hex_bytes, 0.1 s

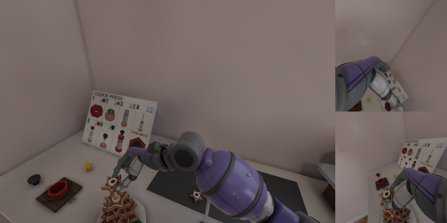R -137 355 303, -65 68 -34, -46 0 89, 18, tips 15 23 124, 15 69 126, 6 44 64, -10 42 58. L -314 -45 259, 64 40 65, 72 0 -70, 96, tips 15 12 123, 21 -106 124, 4 -106 125, -13 -107 122. Base. Camera 549, 0 44 90, 100 0 0

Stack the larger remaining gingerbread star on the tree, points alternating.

7C3807835800800800F68800800800800800800800800800800800800800800800800800800000800800800800800800800800800800800800800800800
